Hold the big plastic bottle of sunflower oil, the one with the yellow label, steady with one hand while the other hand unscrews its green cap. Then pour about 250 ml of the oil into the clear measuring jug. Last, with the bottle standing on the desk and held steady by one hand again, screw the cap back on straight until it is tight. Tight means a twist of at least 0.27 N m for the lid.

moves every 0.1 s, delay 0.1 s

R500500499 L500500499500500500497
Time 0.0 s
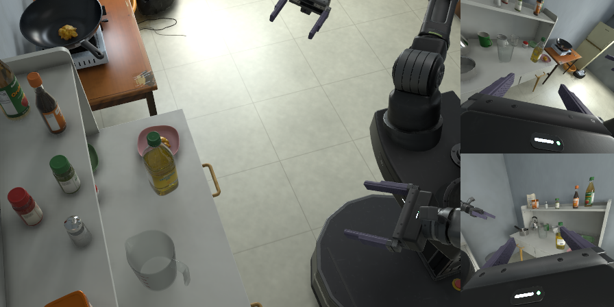C554 R538732524451507413413489548110e650722554 L563734382427550547545483588110e685668379

R498500499503502499500 L498500500497502501500
R494502500508505497500 L494501501493506502494
R490504501514509495500 L489502502488511504500
R486506501519513494500 L484503504483515506493
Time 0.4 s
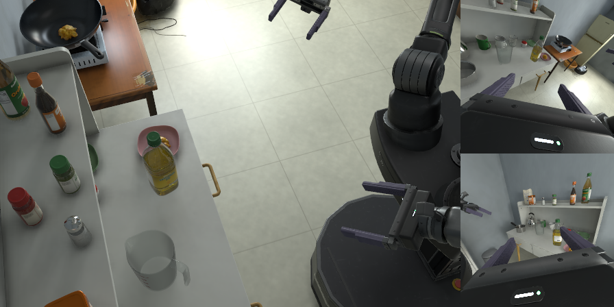C554 R535733525445519419416486553110e652715551 L561735383430552548553494585104e682667376

R483506502523515493500 L481503505480518507500
R481507502525515493500 L480503505480520508497
R479507501525515493500e499453470 L480503506480521509500
R479507501526515493500e494453467 L480503506481521509496
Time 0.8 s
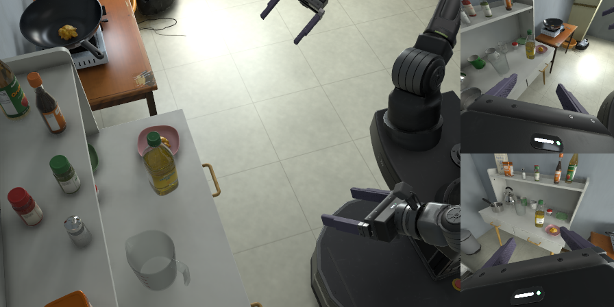C554 R528735526434547441426475563110e654699543 L553736385437559550572521566097e674665371

R477507500526514494500 L480503506482521509500
R474508498527513495500 L480503506482522510497
R470511495528511495500 L480503506482522510500
R465515490528508495500 L480502505483522511497
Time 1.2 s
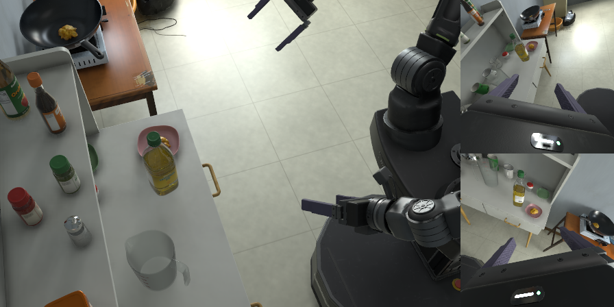C554 R517739525431570480436455562110e648678527 L544738388445565552584546529090e661663365

R461521484526504495500e444468461 L480502506484522511500
R459527480522501496500e439480472 L480502506485523511497
R460532476516497497500 L479502507485523512500
R463535473510494498500 L479502507486523513497
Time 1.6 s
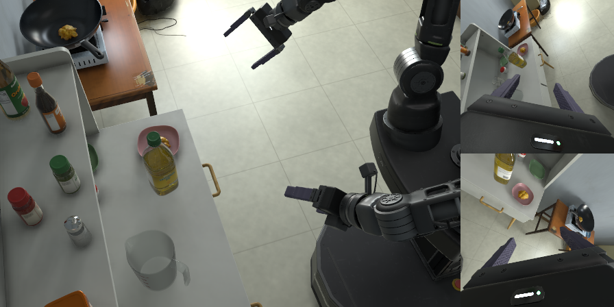C554 R498752516437576511434439543110e617662509 L534739391454571554575564481084e645664362

R468537472505493498500 L480502508486523513500
R472538471500493499500 L480502507487523513496
R475540469495492499500 L479501507487524514500
R478540466491492499500 L479501507488524514497
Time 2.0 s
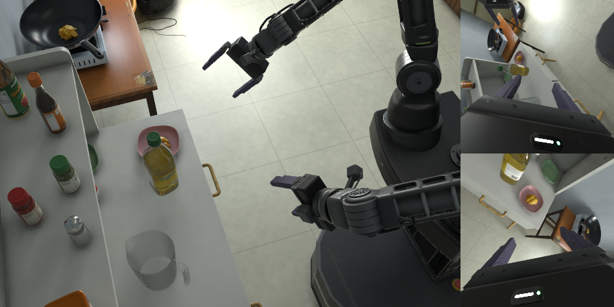C554 R485771502438579504427441535110e594668511 L524740394459573555547568444077e633666361

R480539463485493500500 L478502507488523514500
R482539459480494501500 L478502507489523515497
R484535459476497502500 L478501507489523516500
R484528459472499503500 L477501507490523516497
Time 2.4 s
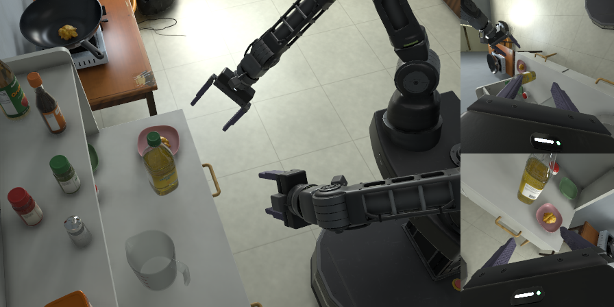C554 R477789484440576476424453544110e578680518 L514741397463574556507562422071e621670360

R484519462471502505500e483559552 L476501508490523516500
R484510468470504506500e490563547 L475502508490523517497
R484503472471505507500e496567543 L475501508491523518500
R484498477471507507500 L474502508491523518496
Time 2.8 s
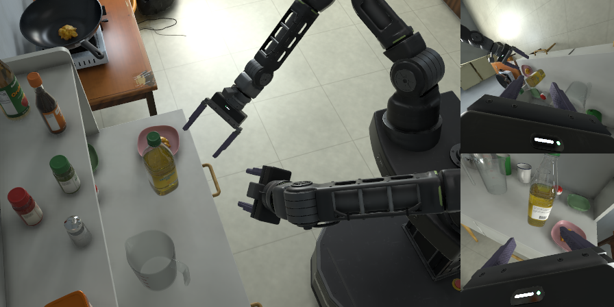C554 R470796468433555450429473565110e573707539 L502742401465574558464546419065e610677359

R483495483472509508500 L473502508491522519500
R483493488473509509500 L472502508492521519500
R486492493478508508500e504558510 L472501508492521519500
R490493497484507506500e503537503 L471501508492520519500
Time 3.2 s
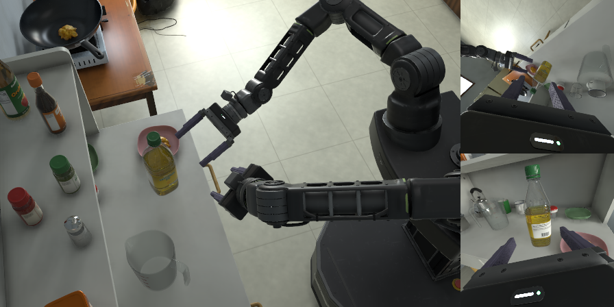C554 R463794463422528443440493579110e574730547 L491743405464572560432524431061e601684359

R495495497491504504500e501524500 L475501507493516517500
R499498499496502502500e501512500 L483501505495511512500
L491499503497506507500
L497499501499502503500
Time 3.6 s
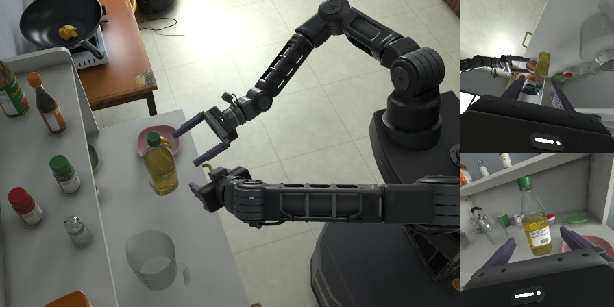C554 R461792463418517445444500583110e575741548 L480744408463570561415501447061e591694362

hold
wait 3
R502498499 L502498499
R502498498 L503497499
L503498499
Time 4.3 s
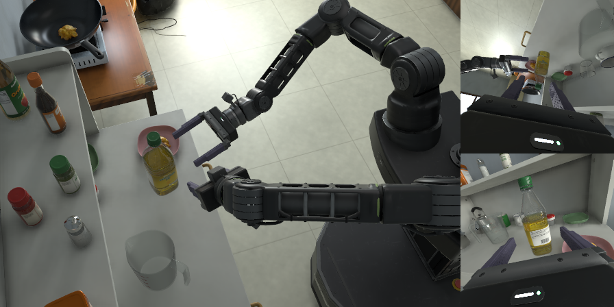C554 R461792462418517445444500583110e575741548 L480744408462570561415500447061e591693362

hold
hold
hold
R497501497
R492504493
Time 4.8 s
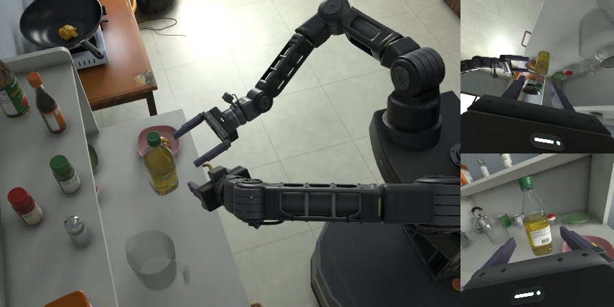C554 R461792462418517445444500583110e575741547 L480744408462570561415501447061e591693362

R483507487
R475508483 L501499499
R471506479
R470503478501500500488
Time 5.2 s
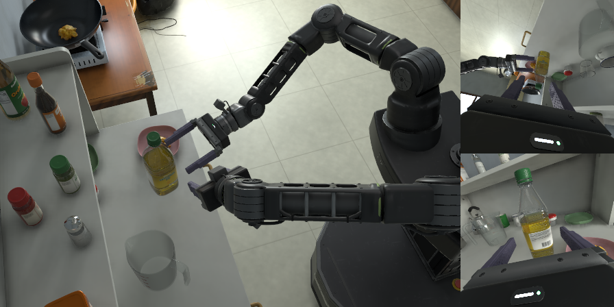C554 R452796456418517445444500583110e566747539 L480744407462570561415501447061e591693362

R472501480
R477499484
R484498488
R490498492
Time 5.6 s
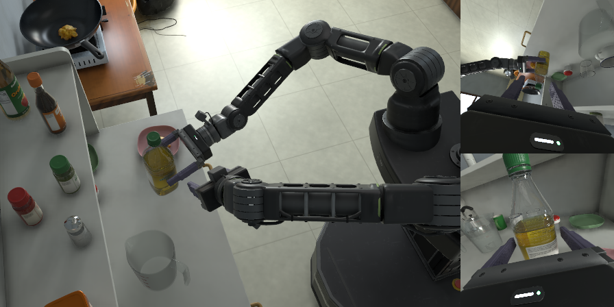C554 R441796448419517445444500583107e560751532 L480744407462570561415501447061e591693362

R496499497
hold
R501499500
R501499500500500500470
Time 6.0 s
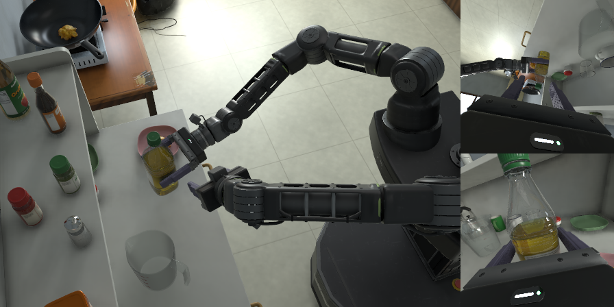C554 R438796446419517445444499583098e558752529 L480744407462570561415501447061e591693362

hold
R501498500
hold
hold
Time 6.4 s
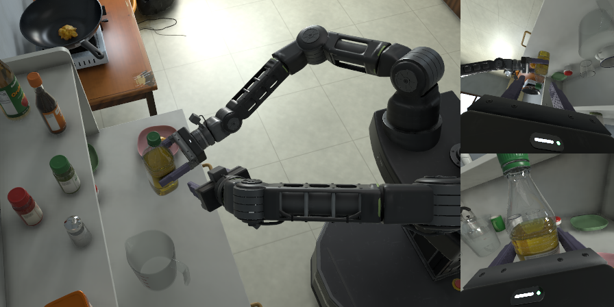C554 R438796446419517445444500583086e558752529 L480744407462570561415501447061e591693362

hold
hold
hold
hold
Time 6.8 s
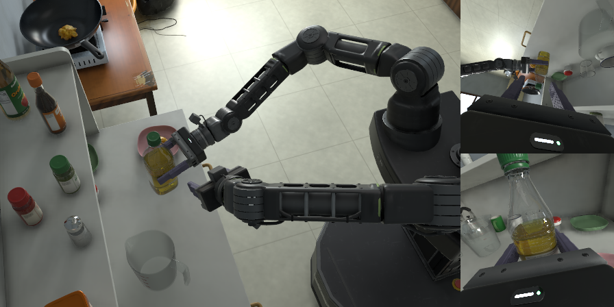C554 R438796446419517445444500583073e558752529 L480744407462570561415501447061e591693362

R501499499500500500494
hold
hold
hold
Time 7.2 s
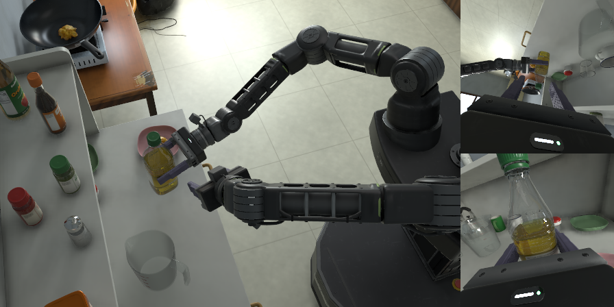C554 R438796447419517445444500583073e558752529 L480744408462570561415501447061e591693362

hold
hold
R501491499
R501483499
R501479499
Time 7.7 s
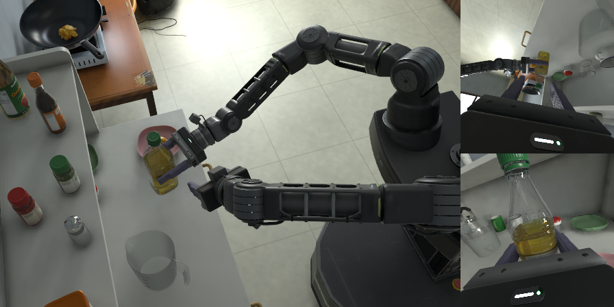C554 R438795446419518445444500583073e558749529 L480744407462570561415501447061e591693362

R502484500
R501490499
R501494499
hold
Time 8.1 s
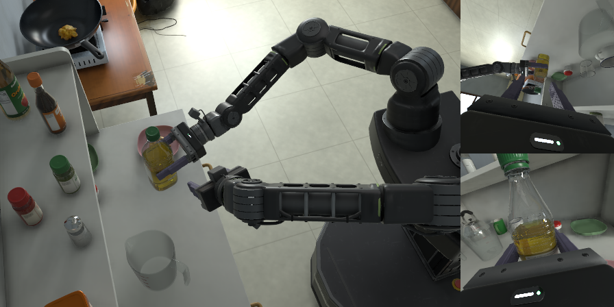C554 R438790446419518445444500583073e558746530 L480744408462570561415501447061e591693362

hold
hold
hold
hold
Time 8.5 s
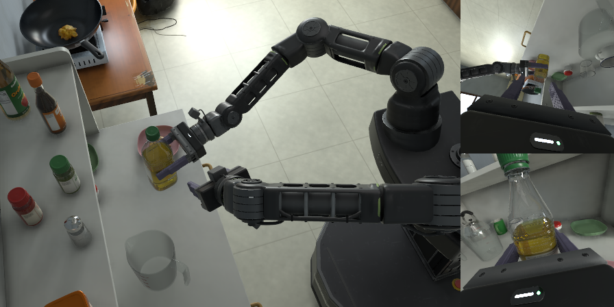C554 R438790446419517445444500583073e558746530 L480744408462570561415501447061e591693362

hold
R501497500
hold
hold
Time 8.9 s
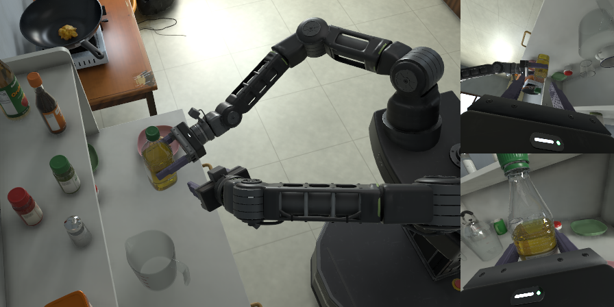C554 R438790447419517445444500583073e558746530 L480744408462570561415501447061e591693362

hold
R506497495 L502499499500501501494
R511497489
R518496481 L502499500500500500500
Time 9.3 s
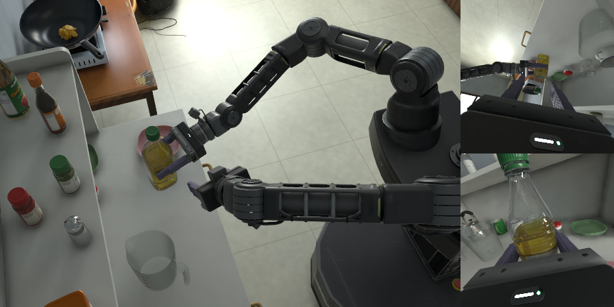C554 R439790445419517445444500583073e557744530 L480744407462569561415500448061e591693362

R524497475e493480493 L502499500
R527498473e492479491
R527498472
R527499471
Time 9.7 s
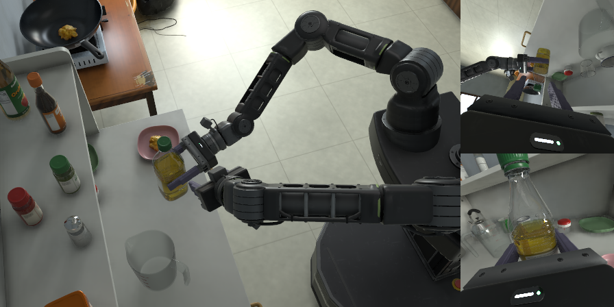C554 R448790436418517445444500583073e555737528 L480744408463570561415500448055e591694362

R527502472 L501501500
R526503473 L499504504
R524505475 L496509509
R518507481 L492516515
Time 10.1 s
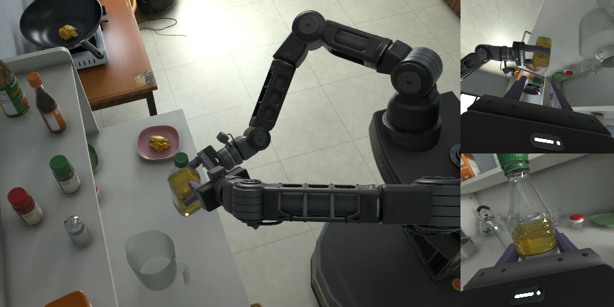C554 R461792423418517445444500583073e552735522 L480745409463570561415500448055e590695363

R512508488 L489521519
R507508494 L491518517
R505506497 L494512512
L498505505
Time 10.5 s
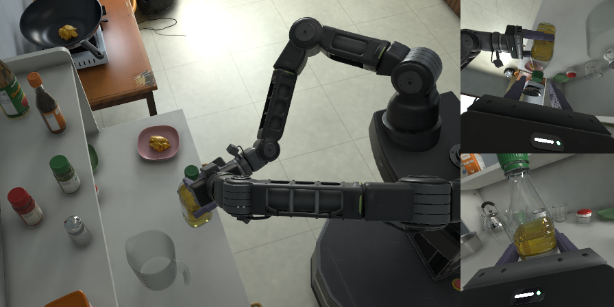C554 R465796419418517445444500583073e551738520 L475753416463570561415500448055e585700367

R502500499
hold
hold
L500502503500500500494
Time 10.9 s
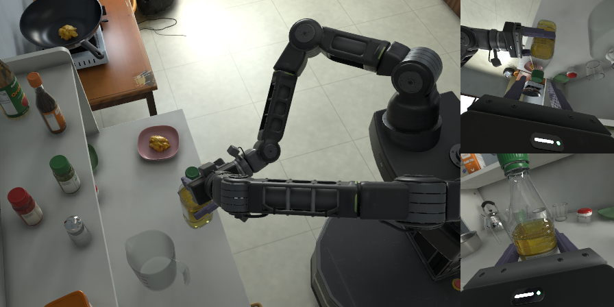C554 R465796418418517445444500583073e551738520 L474754417463570561415500448055e584701368

L498506506
L495511510
L494514513
L494512511
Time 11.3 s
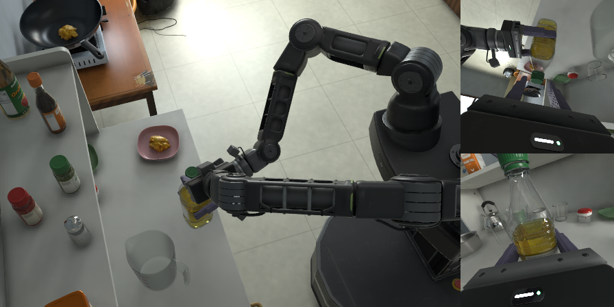C554 R465796418418517445444500583073e551738520 L472758421463570561415500448049e582705371

L496508508500500501460
L499503504500500501460
L501500501500500500460
hold
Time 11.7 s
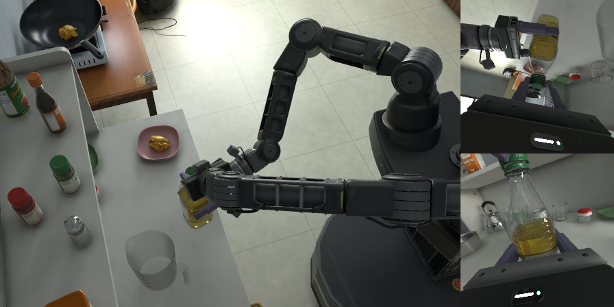C554 R465796418418517445444500583073e551738520 L471762424463570561415500448036e580707372

L501499499500498500500
L501499499500492500500
L500499499500483500500
L500499499500473500500
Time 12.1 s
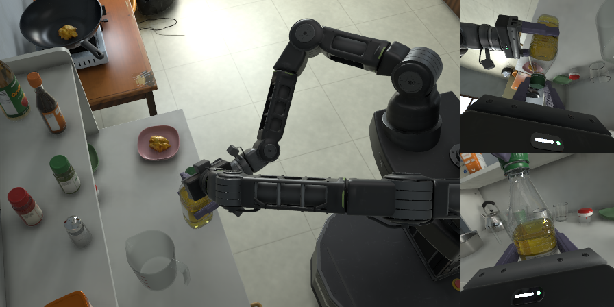C554 R465796418419517444443500582073e551738521 L471762424458570558419500442035e583701371

L500500499500466500500
L500501498500464500500
L500501498500464499500
L500501497500465499500
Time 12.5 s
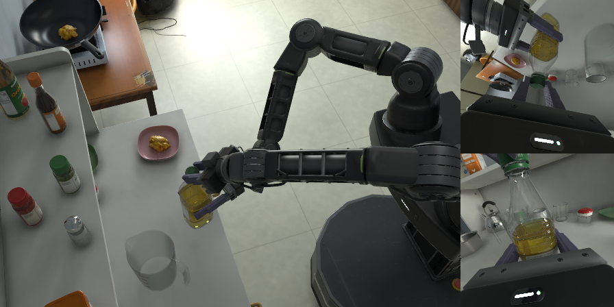C554 R465796418419517444444500583073e551739521 L470762423437569536450500413035e591687380

L500502497500466500500
L500502496500466499500
L500501496500464499500
L500500496499463500500
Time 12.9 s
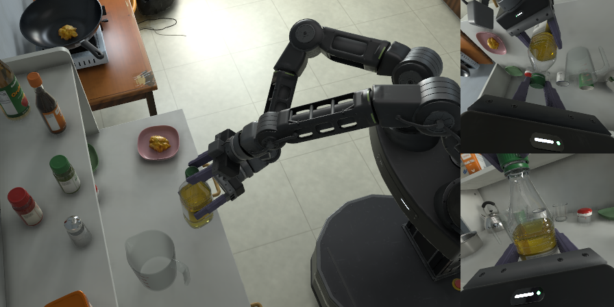C554 R465796418418517445444500583073e551738520 L470761422429570495507501400035e599688422

L501499497499463500500
L502499498499469501500
L502499499498477501515
L502499499499487501500
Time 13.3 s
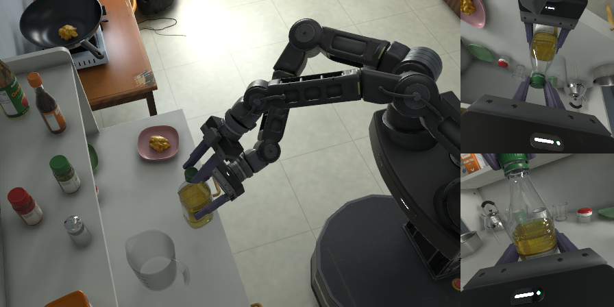C554 R465796418418517445444500583073e551738520 L470761422439570464551500414035e596704435

L502499499499495501500
hold
hold
L501500500
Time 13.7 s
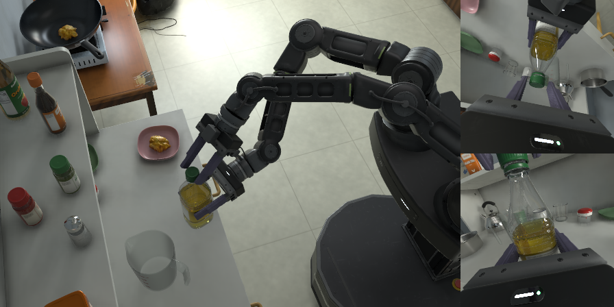C554 R465796418419517445444500583073e551739520 L470761421443570456561500421050e592710435

L501500500500501500500
L501499500500507500500
L501499500500515500500
L500499500501527500500
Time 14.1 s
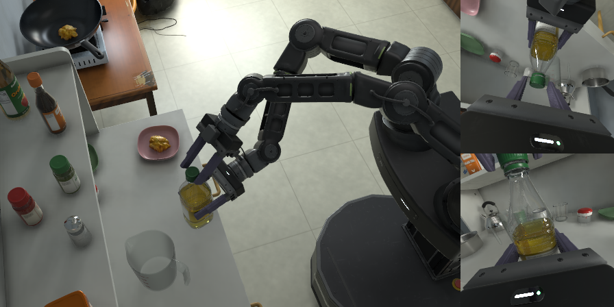C554 R465796418419517445444500583073e551739520 L470761422441569458558500418050e594708435

L501500500501537499500
L502501501500540500500
L502501502500539500500
L501499503501538500500
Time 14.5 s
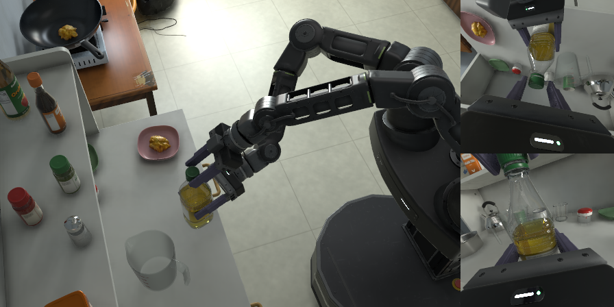C554 R465796418419517444444500583073e551739520 L470762422429570491512500401050e599688422

L501496502501538500500e482497409
L501494501501538500500e481515419
L501495502501541500500e477533431
L501496500502542500500e473548450
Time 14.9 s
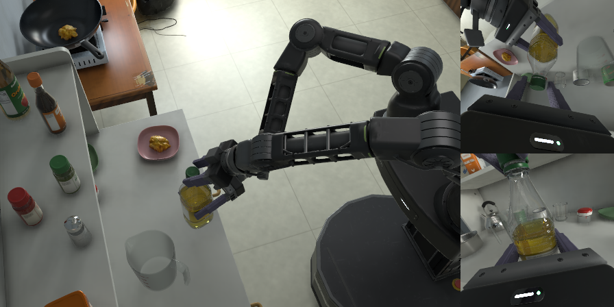C554 R465796418419517444444500583073e551738520 L470762424436571530456499410050e592685386

L501497497502535500500
L502499497502526500460
L503500498502515500460
L502500498501505500460
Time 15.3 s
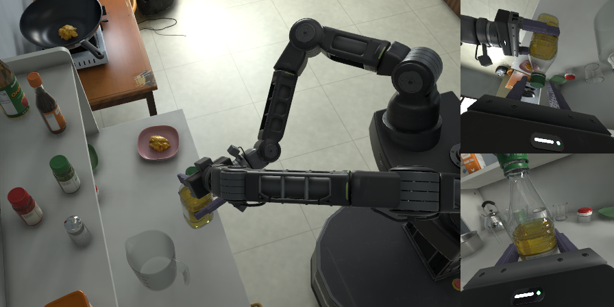C554 R465796418419518445444500583073e551738520 L470761424461570560416500446050e581705373

hold
L502499500500500500460
L501500499500499500464
hold
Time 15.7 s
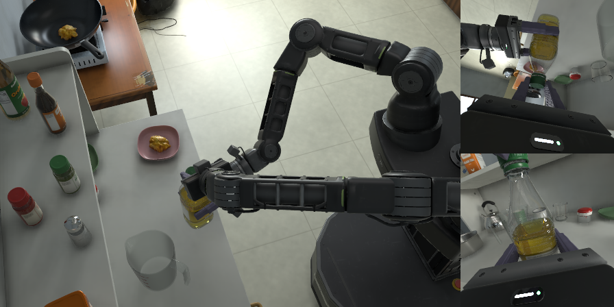C554 R465796418419517445444500583073e551738520 L471761424463569562415500448035e581706373

L500500499500493500500
L500500499500485500500
L500500500499475500500
L500501499499468500500
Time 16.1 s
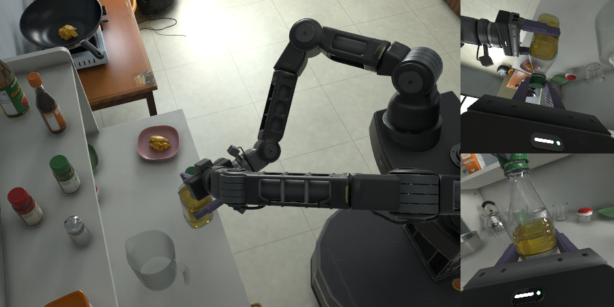C554 R465796418419517445444500583073e551738520 L471761424456569557421500438035e583700372

L500501498500465500500
L500502497500464499500
L500503497500464499500
L501503497500464499500
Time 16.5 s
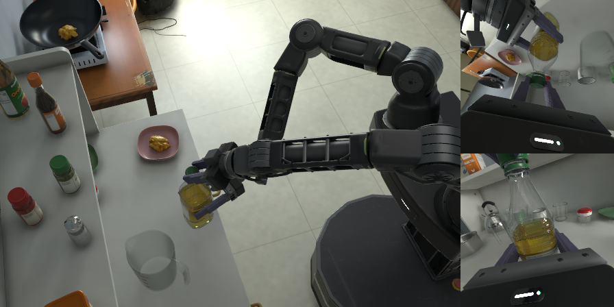C554 R465796418418517445444500583073e551739520 L470761423432570523469501405035e595682396

L500503496499464499500
L500502496499463499500
L501500496500463500500
L501500497499464500500
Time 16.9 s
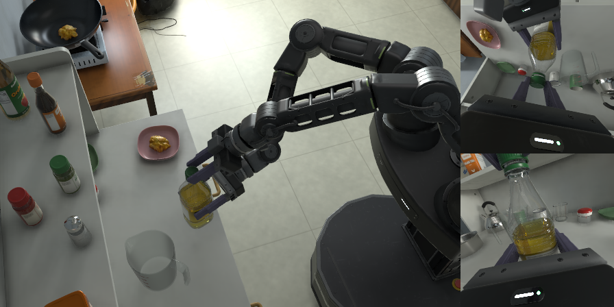C554 R465796418418517445444500583073e551738520 L470761422430570484523501403035e599694431

L501499498499470500500
L502499499499478501500
L503500499499487501500
hold
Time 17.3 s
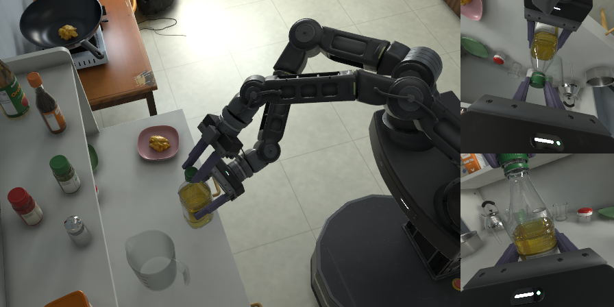C554 R465796418419518445444500583073e551738520 L470761422442570459558500418035e594708435

hold
hold
L501500499500500500515
hold
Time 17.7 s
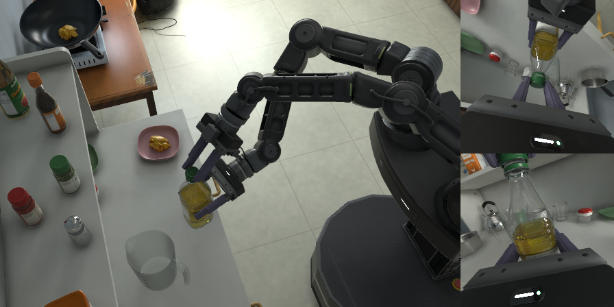C554 R465796418419517444444500583073e551738520 L470761422443570456561500421035e593710435

hold
hold
hold
hold
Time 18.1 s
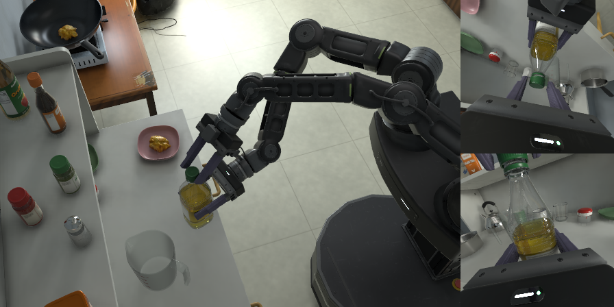C554 R465796418419517444444500583073e551739520 L470761422443570456561500421050e592711435

L501498500500503500500
L501498500500512500500
L500499500500522500500e519469502
L500500499500533500500
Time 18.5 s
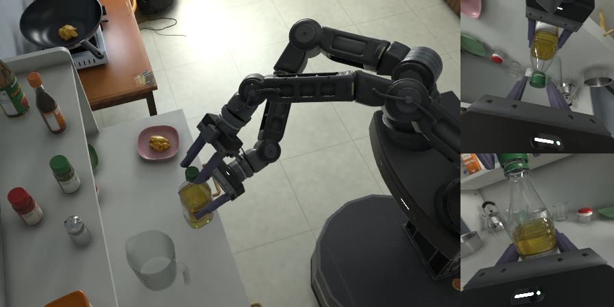C554 R465796418419517444444500583073e551739520 L470761422438570464550500414050e597703436

L501501500500540500500
L503502502501540500500
L502500503501538500500
L501496503501538500500e483488411
